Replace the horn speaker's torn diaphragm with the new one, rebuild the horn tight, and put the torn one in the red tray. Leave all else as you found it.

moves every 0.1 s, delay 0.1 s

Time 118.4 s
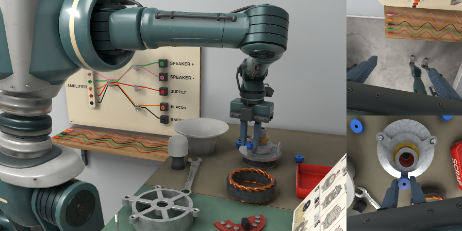C519 R551605489500600500591500459024e540519422 L385562602500600501586500449110e425538546

R500500501499437499500
R500500501499436499500
R500500501500437500500
R500500501500437500500
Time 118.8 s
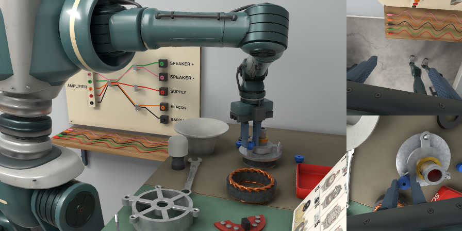C519 R551605489500600500589500546024e540518422 L386562602500600501586500449110e426538546

R500500501500436500500e501499501
R500500501500436500500
R500500500499437500500
R500500500499437500500
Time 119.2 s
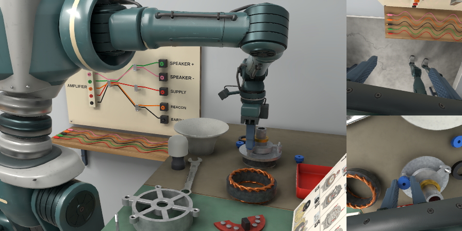C519 R551605489500600500519500598024e540518422 L386562602500600501586500449110e426538546

R500500500499436500500e501498501
R500500500499437500500
R500500500499442499500
R500500500499462499500
